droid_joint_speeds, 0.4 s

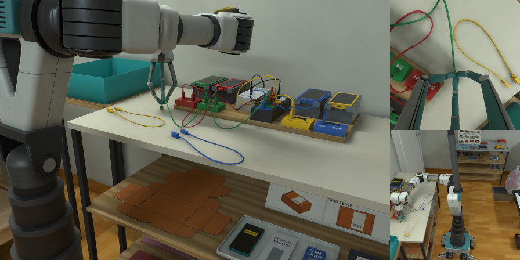R joints 89 17 -85 101 84 -94 -15, 569 60 47, 0 1 -100, -14 99 1, 0, tips 0 -5 200, 7 4 200, -5 4 201. Torso joints 273. Base. Camera -380 -700 403, 78 51 -36, 55 -84 0

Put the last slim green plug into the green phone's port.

[-0.08, 0.07, -0.05, 0.16, -0.08, 0.04, 0.09, 0.93, 0.000, 0.000, 0.000, 0.000, 0.000, 0.000, 0.000, 0.000, 0.000, 0.000, 0.000, 0.000, 0.000]
